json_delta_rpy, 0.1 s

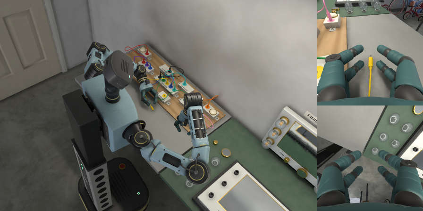R 317 -237 301, 0 0 -100, 58 -82 0, 31, tips 19 -24 131, 19 24 131, -19 24 131, -19 -24 131. L 379 147 50, -12 -93 -36, -99 13 0, 25, tips 19 21 131, 19 -20 131, -19 -20 131, -19 21 131. Base. Camera -298 -793 1500, 38 49 -79, 84 -54 7

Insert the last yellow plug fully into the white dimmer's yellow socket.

{"left": {"position": {"x": -0.4, "y": -1.8, "z": -5.1}, "rotation": {"roll": 0.0, "pitch": 0.0, "yaw": -0.2}, "grip": 0.16, "thumb": {"thumb_x": 0.0, "thumb_y": -1.9, "thumb_z": -0.2}, "index": {"index_x": 0.0, "index_y": 2.0, "index_z": -0.7}, "middle": {"middle_x": 0.0, "middle_y": 1.9, "middle_z": -0.7}, "ring": {"ring_x": 0.0, "ring_y": -2.4, "ring_z": -0.7}}}
